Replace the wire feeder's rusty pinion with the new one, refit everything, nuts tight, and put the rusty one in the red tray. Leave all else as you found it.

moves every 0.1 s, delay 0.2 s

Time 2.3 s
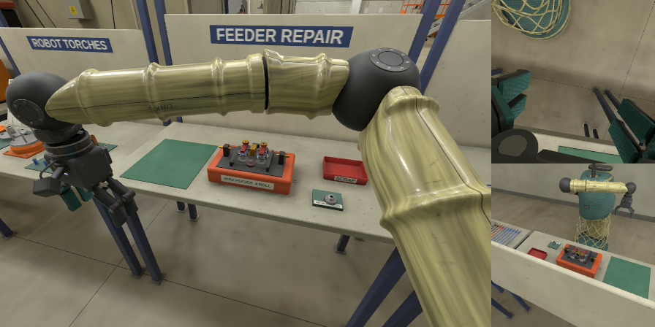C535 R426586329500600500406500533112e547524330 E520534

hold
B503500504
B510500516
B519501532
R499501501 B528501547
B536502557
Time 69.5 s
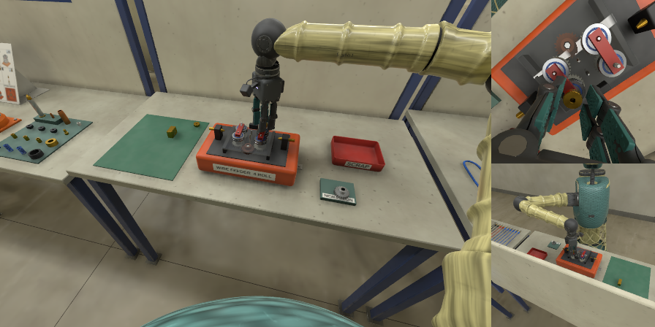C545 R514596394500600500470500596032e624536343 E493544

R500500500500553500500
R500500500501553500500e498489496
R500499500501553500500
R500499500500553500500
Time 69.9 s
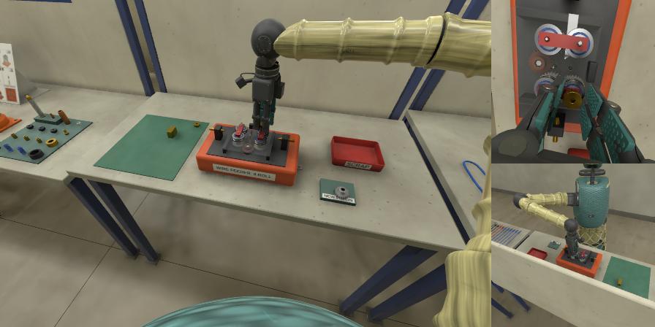C545 R514596394500600500547500588032e623531342 E493544

R500499500500552500500
R499500499500553500500e496487496
R499499499500553500500
R500500500500553500500
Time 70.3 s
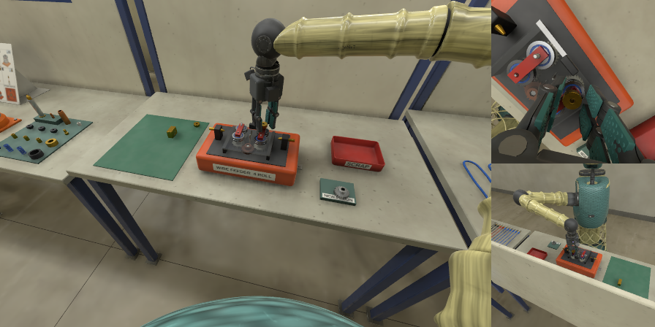C545 R514596394500600500596500529032e621525340 E493544

R500499500500553500500
R499499500500552500500e495486495
R499499500500552500500
R500500500500553500500
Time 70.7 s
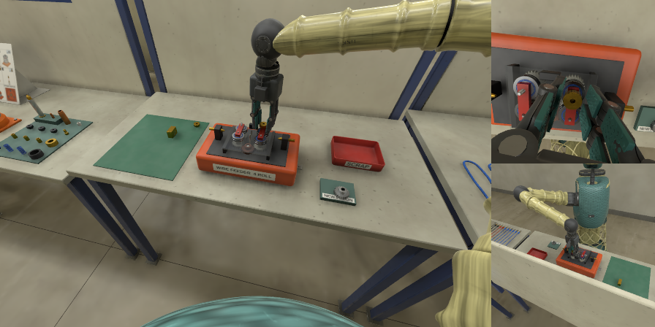C545 R514596394500600500587500451032e619518338 E493544

R500499499501553500483e493483493
R499499499501538500500
R500500500500517500500
R500500500500489500500
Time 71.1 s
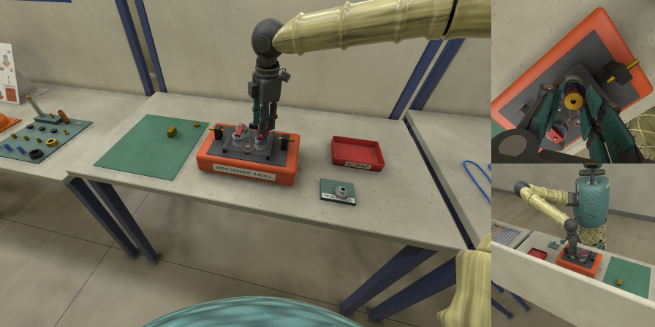C545 R514596394500600500527500404030e616512335 E493544

R500500500500463500500
R500500500500450500500
R500500500500447499490e508519508
R500500500500447499500
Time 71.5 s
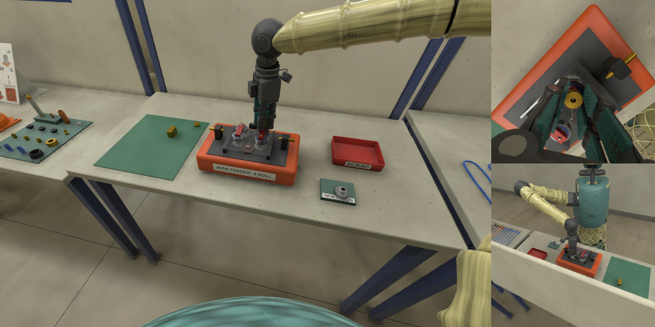C545 R514596394500600500537500407023e617512336 E493544

R500500500500447500500
R500500500499447500500
R500500500499447500500
R500500500500447500500e504517506
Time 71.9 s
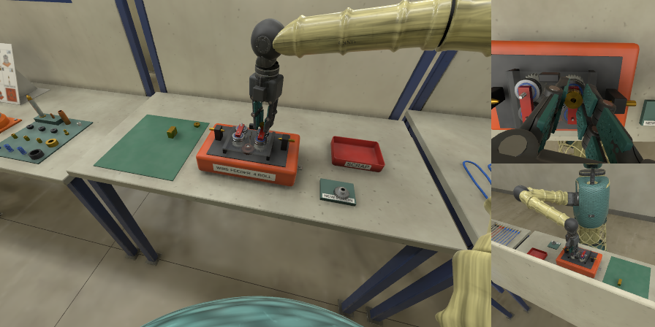C545 R514596394500600501592500461022e620520338 E493544

R500500500500447500500
R500500500500447500500
R500500500500447499500
R500500500500446500500e503515505
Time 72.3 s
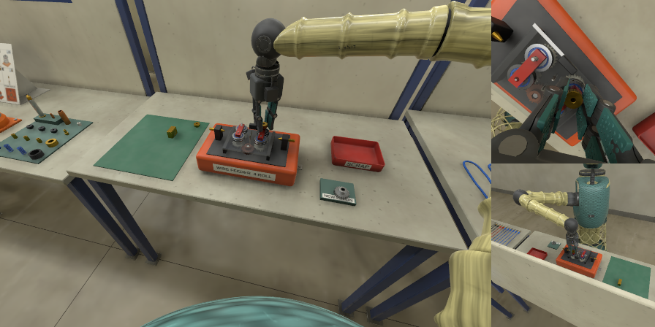C545 R514596394500600500592500539022e622526341 E493544

R500500500500446500500
R500500500500447500500
R500500500500447500500
R500500500500447499500e502513504
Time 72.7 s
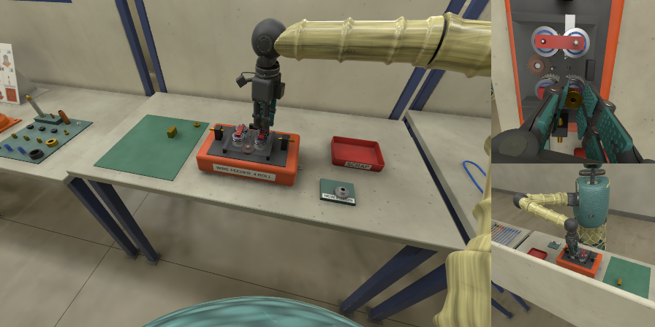C545 R514596394500600500536500593022e623532342 E493544

R500500500500447499500
R500500500500447500500
R499500500500447500500
R499500500500447500500e500512504
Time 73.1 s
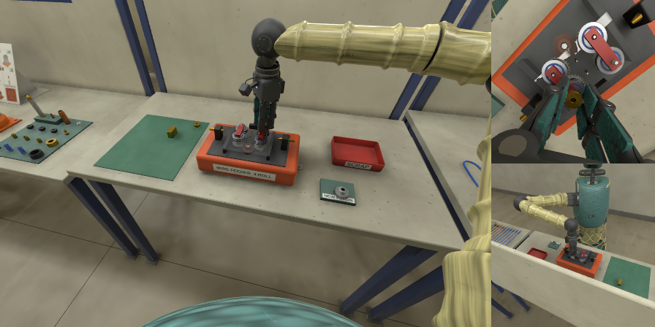C545 R514596394500600500459500591022e624537344 E493544

R500500500500447500500
R500500500500447500500
R500500500500447499500
R500500500500449499500e500512504
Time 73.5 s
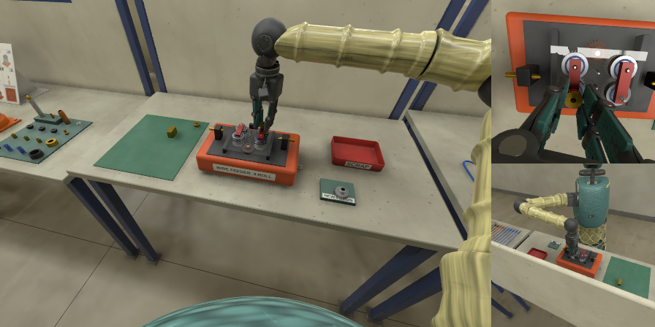C545 R514595394500600500406500535022e624542345 E493544

R500500500500449500500
R500500500500449500500
R500500500500456499500
R500500500500475500500
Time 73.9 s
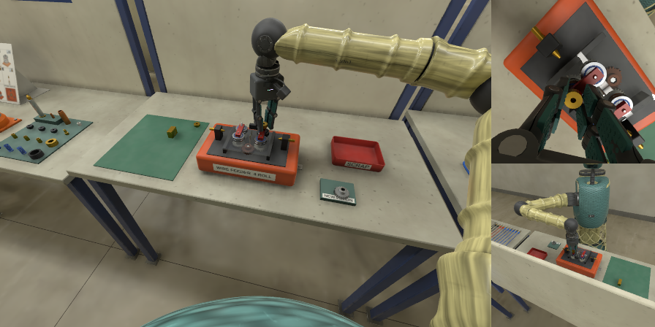C545 R514596394500600500409500459022e625546346 E493544

R500500500500492500500
hold
hold
R500500500500522500510
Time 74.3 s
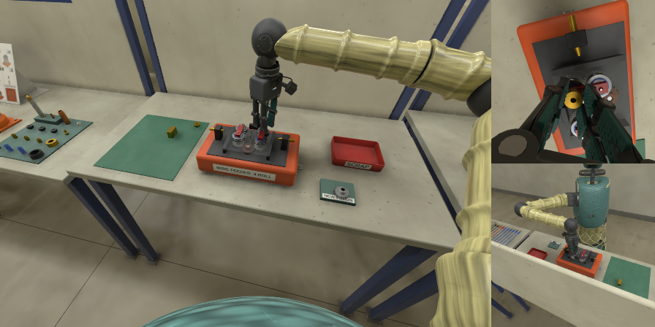C545 R514596394500600500433500426022e625548347 E493544

R500500500500544500500e499495499
R500500500500553500500
R500501500500553500500
R499500499500553500500
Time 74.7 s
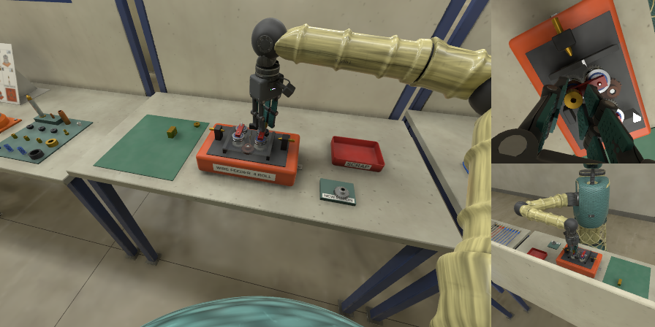C545 R514595394500600500413500450033e625546346 E493544

R499499499500553500500
R499499500500553500500e499492498
R500499500500553500500
R500500500500553500500
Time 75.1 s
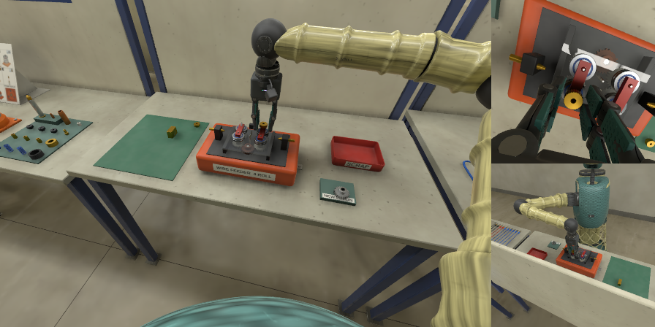C545 R514596394500600500404500527032e624541345 E493544

R500500500500553500500
R499499500500553500500e499490497
R499500499500553500500
R500499499500552500500
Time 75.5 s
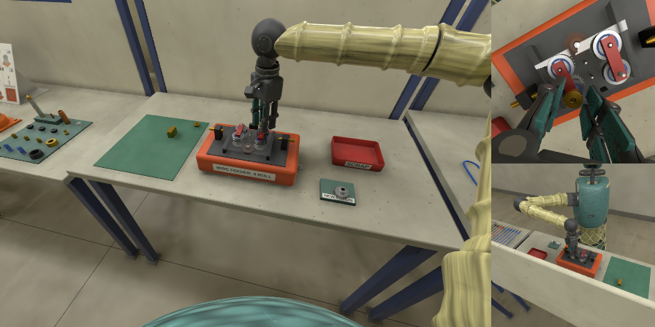C545 R514596394500600500452500588032e624537344 E493544

R500499500500552500500e499491497
R500499500501553500500
R500501500500553500500
R499500500500553500500
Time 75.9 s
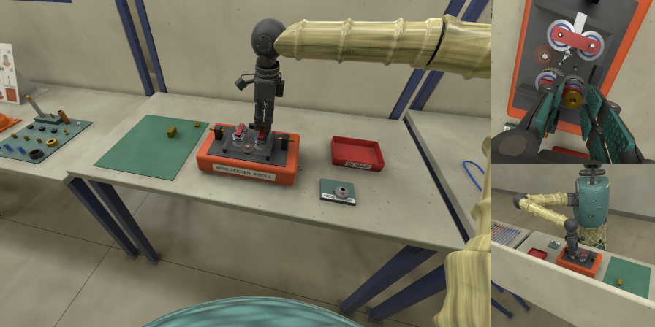C545 R514596394500600500528500596032e623533343 E493544

R499499500500553500500e497488496
R499499499500553500500
R500499499500553500500
R500499500501553500500e496487496
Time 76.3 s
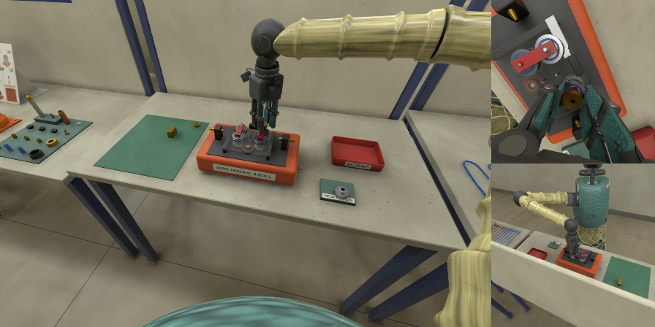C545 R514596394500600500588500547032e622527341 E493544

R499499500501553500500
R500500500500553500500
R500500500500552500500
R500499500500552500500
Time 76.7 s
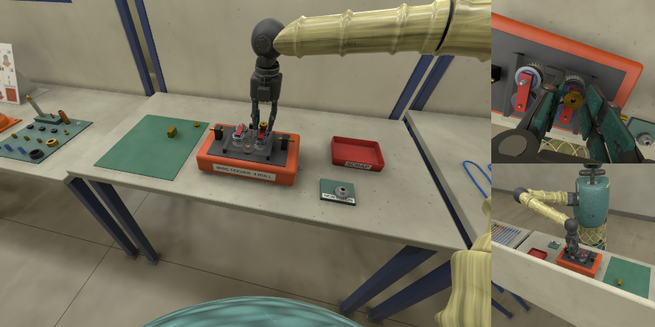C545 R514596394500600500595500470032e620521339 E493544

R499499499500553500500e494485494
R500499500500553500483
R500500500500538500500
R499499500500516500500
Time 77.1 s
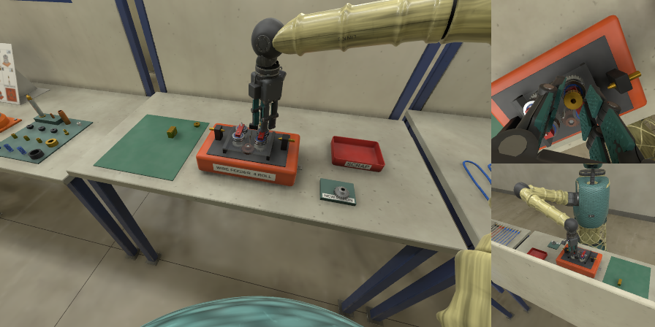C545 R514596394500600500545500411032e617514336 E493544

R500499500500489500500
R500499500500464500500
R500499500500450500500
R499499500500446500490e508520508
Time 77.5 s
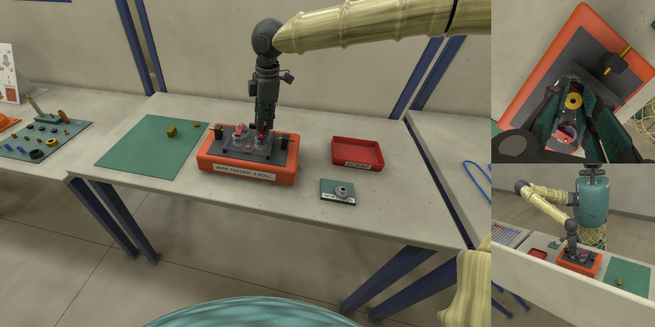C545 R514596394500600500520500402021e616511335 E493544

R499499500500447500500
R500499500500447500500
R500499500500447500500
R500499500500447500500e505517506
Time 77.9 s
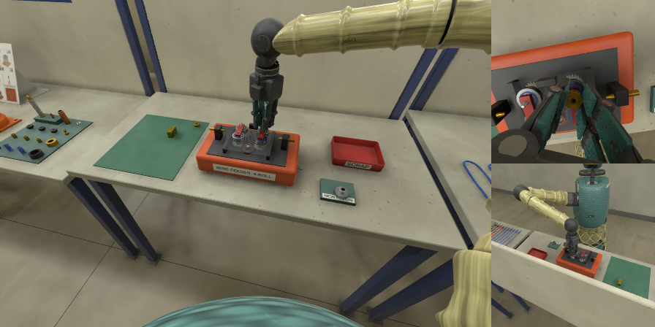C545 R514596394500600500583500444021e619519338 E493544

R500499500500447500500
R500500500500447500500
R500500500500447500500
R500500500500447500500e502514505
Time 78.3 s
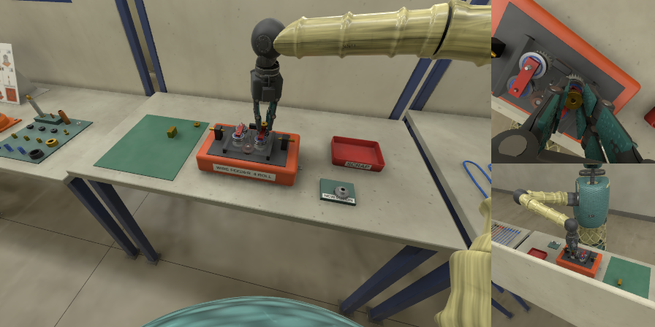C545 R514596394500600500598500520021e621526340 E493544

R500500500500447499500
R500500500500447499500
R500500500500447500500e503514504
R500500500500447500500
